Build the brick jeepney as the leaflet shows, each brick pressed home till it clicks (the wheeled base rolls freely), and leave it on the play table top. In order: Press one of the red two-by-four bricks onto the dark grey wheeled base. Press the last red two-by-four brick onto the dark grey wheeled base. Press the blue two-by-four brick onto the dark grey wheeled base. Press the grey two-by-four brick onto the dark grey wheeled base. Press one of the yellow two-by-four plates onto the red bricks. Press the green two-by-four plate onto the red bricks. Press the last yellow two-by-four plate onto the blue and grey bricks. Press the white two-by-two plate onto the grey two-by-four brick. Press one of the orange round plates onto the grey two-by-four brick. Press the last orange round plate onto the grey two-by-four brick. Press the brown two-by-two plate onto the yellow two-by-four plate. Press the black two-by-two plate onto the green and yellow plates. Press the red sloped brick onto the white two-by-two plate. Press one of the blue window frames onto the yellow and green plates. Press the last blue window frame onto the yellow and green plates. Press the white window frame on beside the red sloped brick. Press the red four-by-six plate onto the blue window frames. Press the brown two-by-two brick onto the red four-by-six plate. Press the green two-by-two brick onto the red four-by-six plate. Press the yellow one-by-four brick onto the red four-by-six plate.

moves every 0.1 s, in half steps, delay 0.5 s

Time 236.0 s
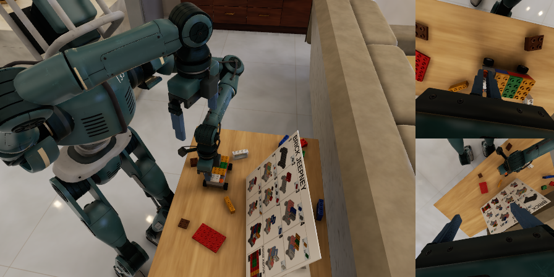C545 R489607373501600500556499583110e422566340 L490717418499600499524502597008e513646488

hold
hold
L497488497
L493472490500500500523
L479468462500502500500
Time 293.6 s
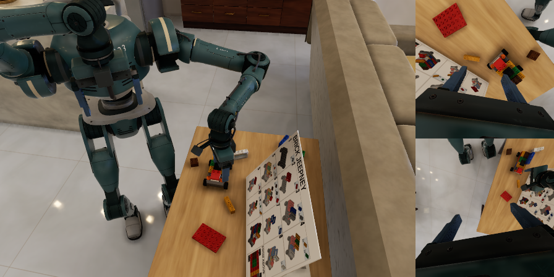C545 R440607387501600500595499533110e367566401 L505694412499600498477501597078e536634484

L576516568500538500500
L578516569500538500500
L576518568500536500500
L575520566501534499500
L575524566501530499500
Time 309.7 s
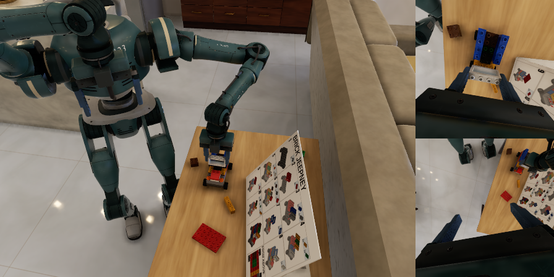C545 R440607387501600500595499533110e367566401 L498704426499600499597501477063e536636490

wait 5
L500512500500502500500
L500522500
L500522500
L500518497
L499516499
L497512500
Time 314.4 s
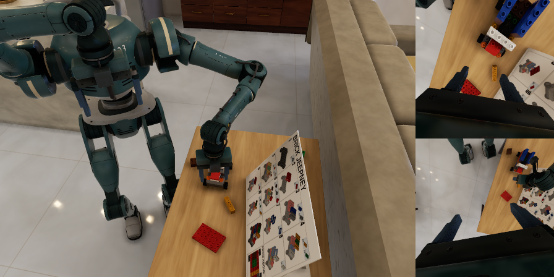C545 R440607387501600500595499533110e367566401 L495704402499600499599501517071e531644469

L490536434499464501500
L490540436497464500500
L493546442499464499500
L494546455499462499500
L496544467499464499500
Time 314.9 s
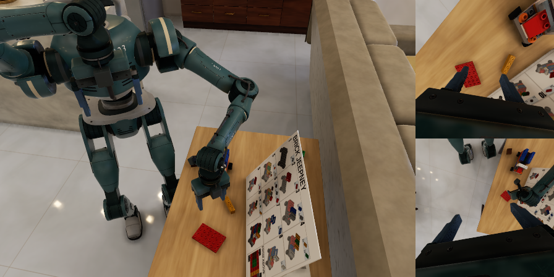C545 R440607387501600500595499533110e367566401 L493711382500600500587501550071e521650452

L499534479499474499500
L499524487499482501500
L500512494499490501500
L500504500
hold
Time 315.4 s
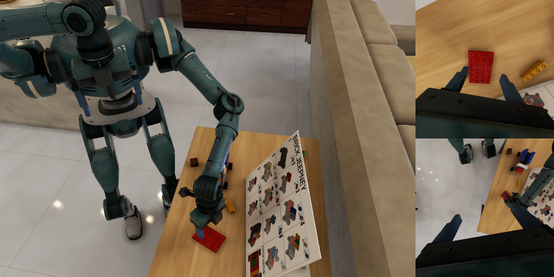C545 R440607387501600500595499533110e367566401 L491723368500600499564501577071e508655440

hold
hold
L500508500500500500491
L499516499
L497518500
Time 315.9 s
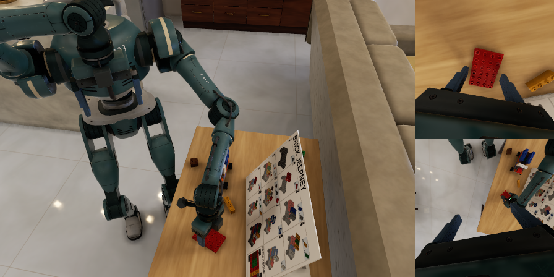C545 R440607387501600500595499533110e367566401 L491726366500600498557502582071e506656439

L500512500
hold
hold
L500500500500500500460
L500500500500500500460
L500500500500500500460
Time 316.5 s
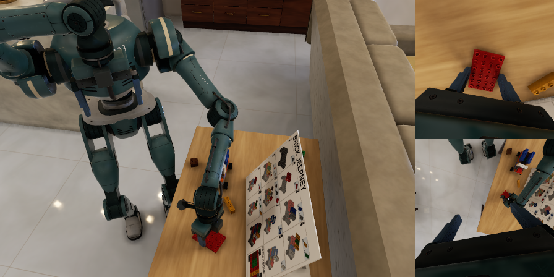C545 R440607387501600500595499533110e367566401 L491729366500600499557501582062e505658439

L500500500500500500490
L500500500500500500490
L500500500500500500490
hold
hold
hold
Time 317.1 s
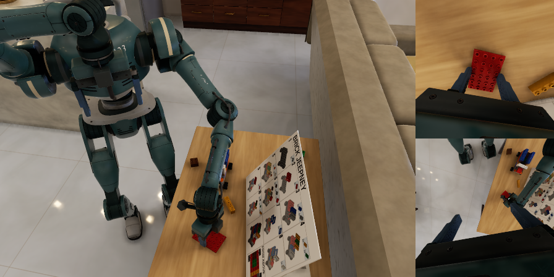C545 R440607387501600500595499533110e367566401 L491729366500600498557502582056e505658439

hold
L501482504500502500500
L503464511500506500500e524482510
L504446527500518500500e542474523
L506440545501528499500
L509440559500534500500
L510444566501536501500
L511448574501538501500
L510454575503538500500
L513460578501538499500
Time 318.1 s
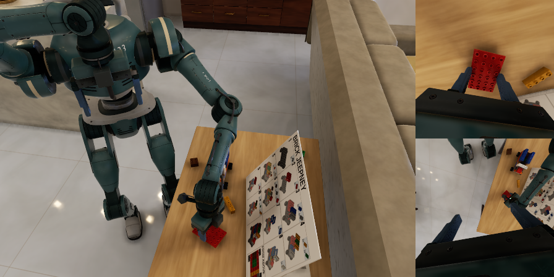C545 R440607387501600500595499533110e367566401 L491720371500600498565501576056e513653444

L513464578500538500500
L514466582501538501500
L513470583503538500500
L513476583503538500500
L513482586501538501500
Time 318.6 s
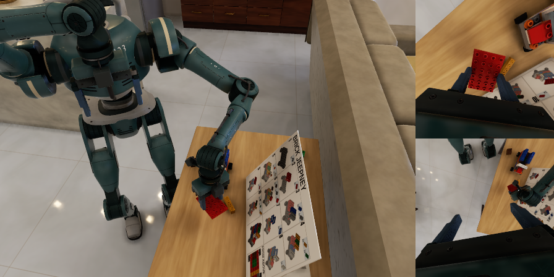C545 R440607387501600500595499533110e367566401 L494706390500600499587501550056e527647461

L514488588500536500500
L513496586500536500500
L511508576501536501500
L510518564501536501500
L507522541501528499500
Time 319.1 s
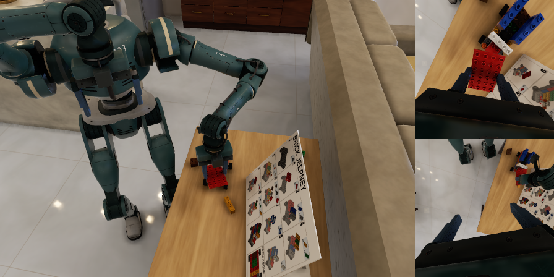C545 R440607387501600500595499533110e367566401 L497698413500600499599501516056e535639481

L504522524501518499500
L501514510500508500500
hold
hold
hold
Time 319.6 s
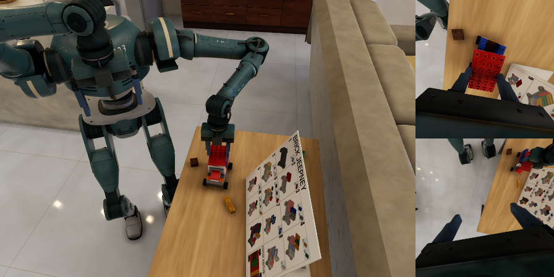C545 R440607387501600500595499533110e367566401 L500699434499600499598501482056e536632499

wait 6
L503504500
L503510500500502500500
L501512501
L500510500
L499508501
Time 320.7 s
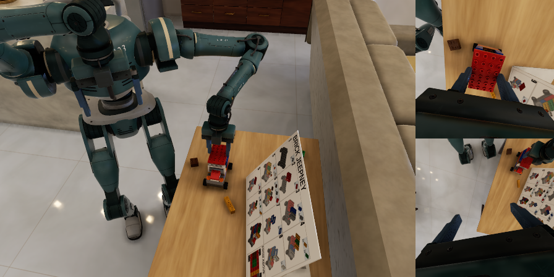C545 R440607387501600500595499533110e367566401 L500702436499600499597501476056e536632500

L499508501
L500514503
L501526504
L503536506
L504542510
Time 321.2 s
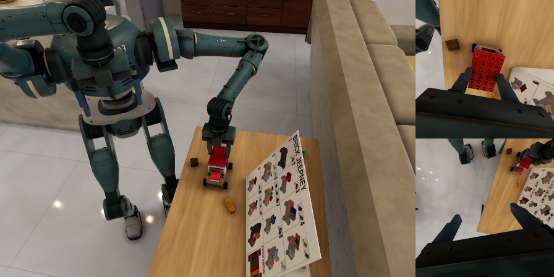C545 R440607387501600500595499533110e367566401 L500704435499600499597501476056e536632500

L504544510
L504542510
L503526506
L500510503
L499506501
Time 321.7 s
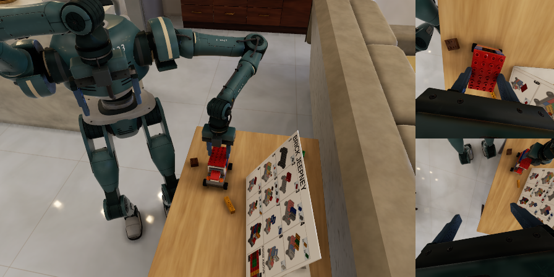C545 R439607388501600500595499533110e367566401 L500705435499600498597501475057e536632500

hold
hold
hold
hold
L500498500
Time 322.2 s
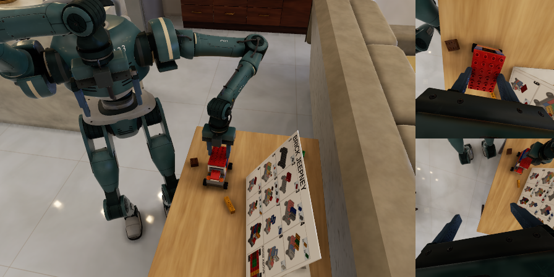C545 R440607387501600500595499533110e367566401 L500705435499600499597501476057e536633500

L500490500500500500500
hold
hold
L500498500
hold
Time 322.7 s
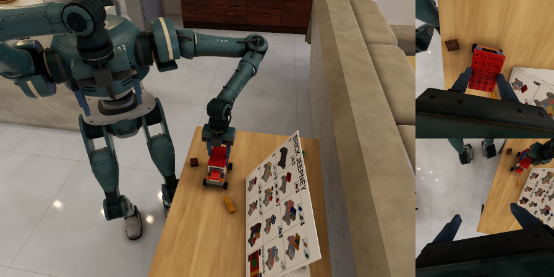C545 R440607387501600500595499533110e367566401 L500705436499600499597501476057e536633500

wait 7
L500502500
L500506500
L500506500
L500508500
L501514501
L501522504
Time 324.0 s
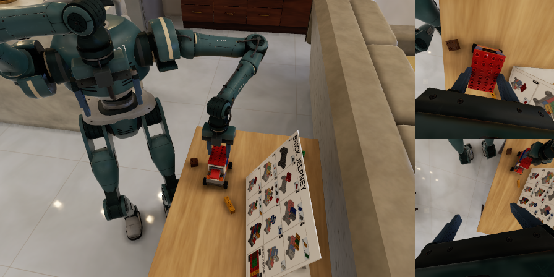C545 R440607387501600500595499533110e367566401 L500704436499600499597501476056e536632500

L503534506
L503542508
L503538508
L503536508
L501520504
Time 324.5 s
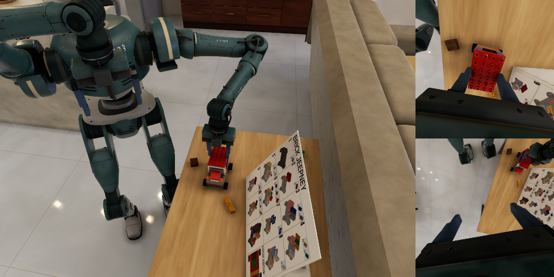C545 R439607387501600500595499533110e367566401 L500705435499600498597500475056e536633500

L500504503e501496496
L500502500
L500500500
hold
hold
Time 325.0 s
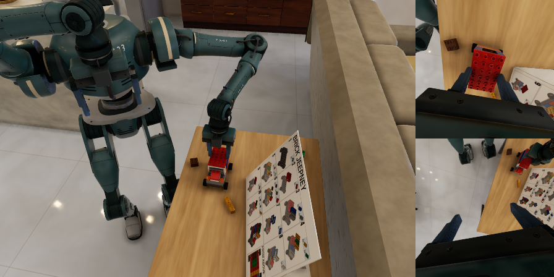C545 R439607387501600500595499533110e367566401 L500706435499600498597501475057e536633500

hold
hold
L500500500500500500510
L500500500500500500508
L500502500
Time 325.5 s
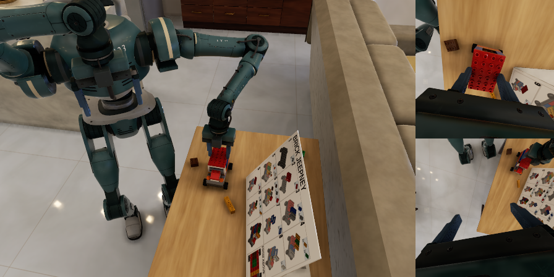C545 R440607387501600500595499533110e367566401 L500706436499600499597501476056e536632500

hold
hold
hold
L499486501
L496470501500504500475
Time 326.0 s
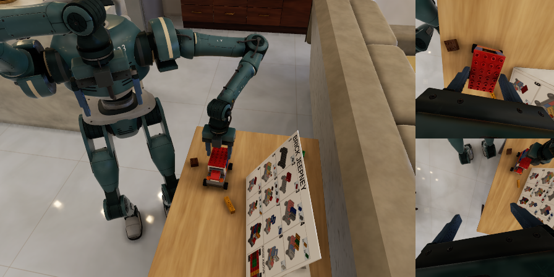C545 R440607387501600500595499533110e367566401 L500706435499600499597501476064e536632500

L487462499500514500500
L476464499500524500500
L462474499500532500500
L455486500500536500500
L451500507500538500500
L449514514500538500500
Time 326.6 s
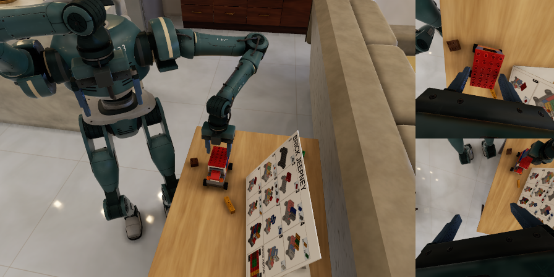C545 R440607387501600500595499533110e367566401 L499700436499600499596501471055e536631500

L453526521500536500500
L459534524500536500500
L468540527500538500500
L472544528500538500500
L476546527500538500500
